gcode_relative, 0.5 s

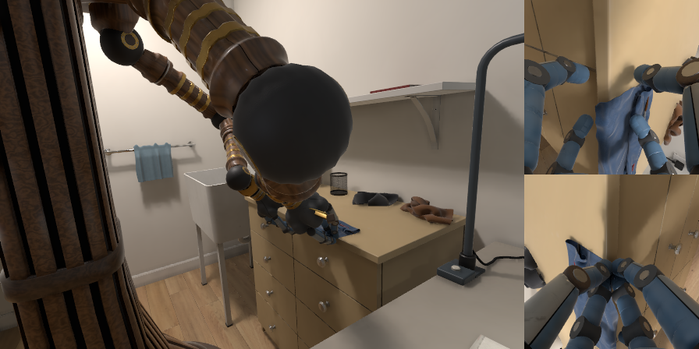R 527 -228 160, 68 -1 -73, -51 71 -48, 1, tips 0 -11 182, 12 0 183, 2 10 184, -11 -2 184. L 555 -12 147, 75 0 -66, 47 70 53, 79, tips 0 49 179, 49 0 179, 0 -50 179, -50 0 179. Base. Camera 0 -781 494, 48 86 -18, 86 -50 -7

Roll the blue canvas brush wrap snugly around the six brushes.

T1 G91 G1 X0.0 Y0.0 Z0.0 A0.0 B0.0 C0.0 S0.0
T2 G91 G1 X6.1 Y0.3 Z3.5 A-0.1 B7.3 C0.1 S79.2
